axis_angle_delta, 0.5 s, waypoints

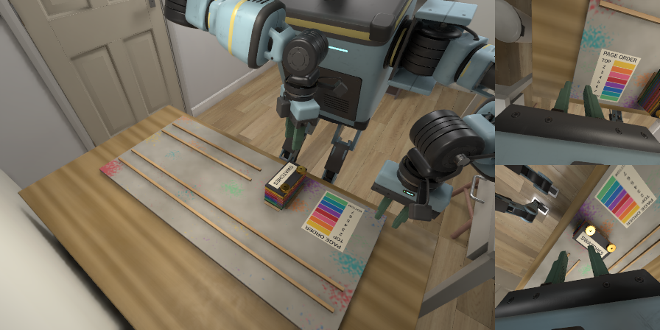R 384 72 156, 2 1 -100, 64 77 2, 39. L 431 332 103, 1 -1 -100, -2 -100 1, 24. Base. Camera 833 277 561, -55 -43 -72, -60 80 -2

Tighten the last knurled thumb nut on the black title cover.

right position: -0.8 -2.8 2.2; rotation: -0.67 0.74 0.08 0.3
left position: 0.0 0.0 0.0
base: 0.0 0.0 0.0
